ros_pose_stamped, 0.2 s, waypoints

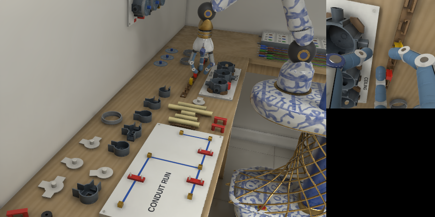R 460 101 89, 0 0 -100, 93 -37 0, 31, tips 0 -23 147, 20 12 146, -20 12 147. Base. Camera 255 1476 655, 22 -84 -49, -96 -28 5
pose: {position: {x: 0.4600, y: 0.1009, z: 0.0895}, orientation: {x: -0.827, y: -0.562, z: 0.002, w: 0.000}}
gripper: {position: 0.0307}
thumb: {thumb_x: 0.0000, thumb_y: -0.0234, thumb_z: 0.1469}
index: {index_x: 0.0202, index_y: 0.0116, index_z: 0.1465}
middle: {middle_x: -0.0202, middle_y: 0.0118, middle_z: 0.1468}
base: {forward: 0.0000, left: 0.0000, turn_left: 0.000}

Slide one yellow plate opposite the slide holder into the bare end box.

pose: {position: {x: 0.4742, y: 0.1000, z: 0.0892}, orientation: {x: -0.676, y: -0.737, z: 0.002, w: 0.000}}
gripper: {position: 0.0306}
thumb: {thumb_x: 0.0000, thumb_y: -0.0235, thumb_z: 0.1469}
index: {index_x: 0.0203, index_y: 0.0116, index_z: 0.1464}
middle: {middle_x: -0.0204, middle_y: 0.0117, middle_z: 0.1467}
base: {forward: 0.0000, left: -0.0002, turn_left: 0.000}
